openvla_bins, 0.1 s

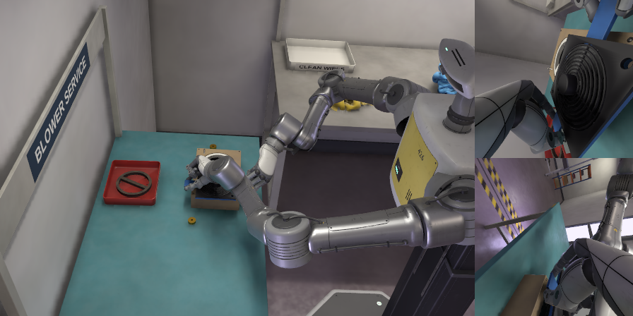R 28 90 1538, -69 56 45, -1 62 -79, 13, tips 15 30 134, 17 70 135, 7 47 73, -11 44 65. L -157 80 1533, -69 52 51, -2 69 -73, 13, tips 15 -30 134, 17 -70 135, 7 -47 72, -11 -45 64. Base. Camera 1162, 6 -75 -65

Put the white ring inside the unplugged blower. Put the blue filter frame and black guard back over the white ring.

128 123 132 128 128 128 0 128 128 128 128 128 128 128 128 127 128 128 127 128 122 132 128 128 128 0 127 128 128 128 128 128 128 128 127 128 128 127 128 128 128
